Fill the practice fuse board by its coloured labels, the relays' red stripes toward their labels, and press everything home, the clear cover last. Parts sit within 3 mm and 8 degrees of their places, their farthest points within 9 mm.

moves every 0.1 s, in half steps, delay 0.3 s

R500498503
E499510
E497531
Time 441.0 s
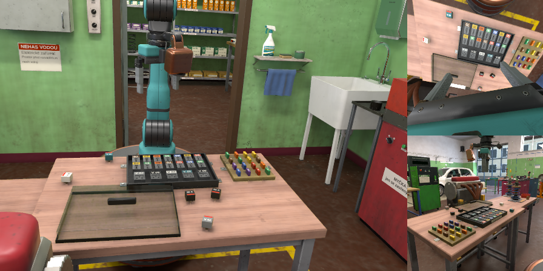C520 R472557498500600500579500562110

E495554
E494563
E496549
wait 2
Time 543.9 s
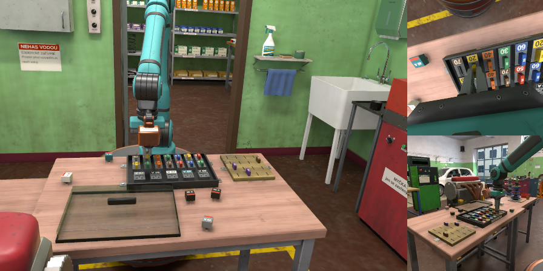C520 R462619516500600500598500520007

R500518502
R498522508
R498528508498500500500
R499528506
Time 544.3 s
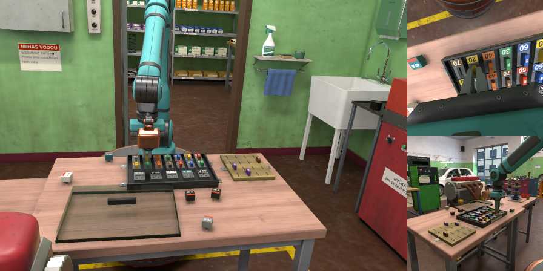C520 R462620516500600501598500520007

R499516504
R500500502
R500496502
hold
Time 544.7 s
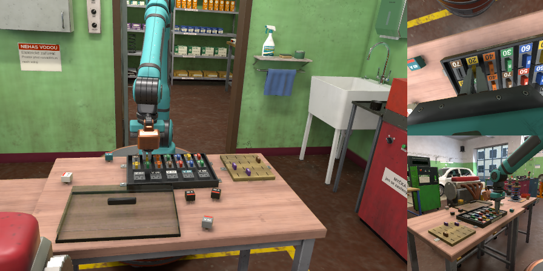C520 R462622516500600500598500520007

hold
hold
hold
R500496502502500500500
R500496502502500500515
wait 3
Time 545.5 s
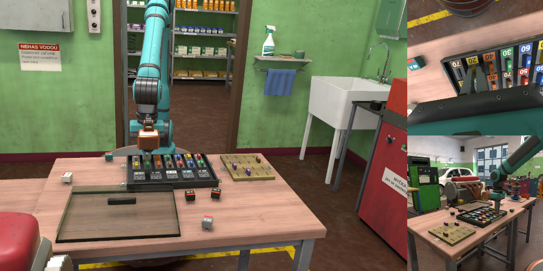C520 R462621516500600500598500520017

R502486502
R505468503
R527452506
R565448511
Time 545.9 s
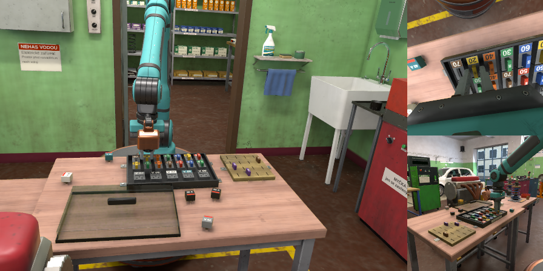C520 R462621516500600501598500520022

R601456516
R626470521
R638484522
R644492523
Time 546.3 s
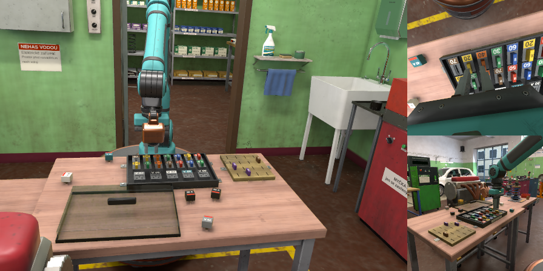C520 R469614517500600501598500520022

R648496524498500498500
R648498526
R648498526
R648500524
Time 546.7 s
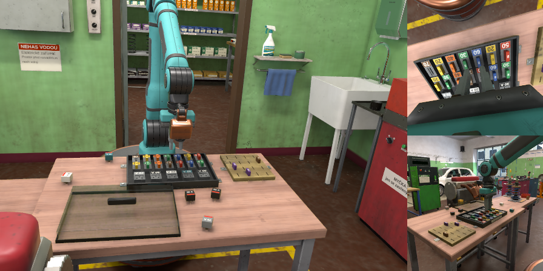C520 R491612520499600501598501520022

R648500524
R648500524
R648498524
R648498524
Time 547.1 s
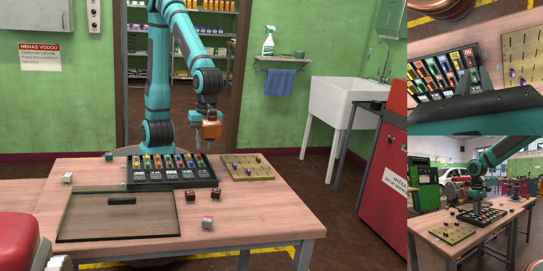C520 R515612524499600500598501520022

R648502524
R646508524
R634524521
R611542518
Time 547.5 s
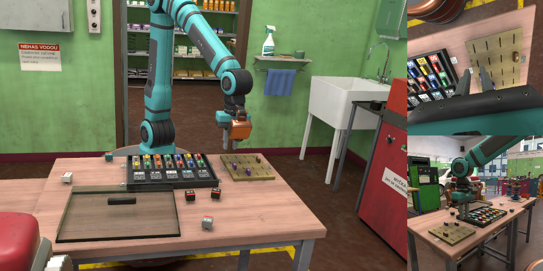C520 R538612527499600500598501520022

R579554514
R545556509
R520544504
hold
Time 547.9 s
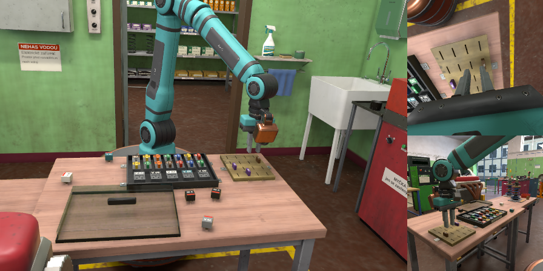C520 R557617530499600500598501520022

hold
hold
hold
hold
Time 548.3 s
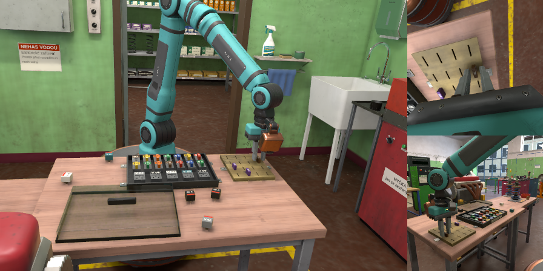C520 R560623530500600500598500520022

hold
R498498500
hold
hold
R498498502500500500478
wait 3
R498486500
